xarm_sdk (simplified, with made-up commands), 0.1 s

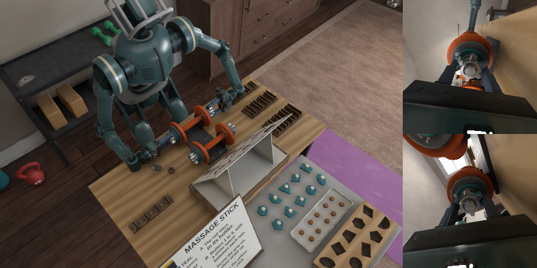R 335 -135 80, 1 100 -1, -21 -1 -98, 53. L 341 128 81, -1 -100 0, 20 0 -98, 55. Base. Camera 1081 -575 1216, -46 40 -79, 68 73 -3
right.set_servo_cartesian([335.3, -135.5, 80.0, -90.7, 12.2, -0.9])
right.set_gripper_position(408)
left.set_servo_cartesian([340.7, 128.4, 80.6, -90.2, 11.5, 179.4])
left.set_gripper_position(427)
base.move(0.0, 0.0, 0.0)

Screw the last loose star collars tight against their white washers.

right.set_servo_cartesian([335.3, -135.5, 80.0, -90.7, 12.1, -0.9])
right.set_gripper_position(331)
left.set_servo_cartesian([340.8, 128.0, 80.8, -90.0, 12.0, 179.5])
left.set_gripper_position(351)
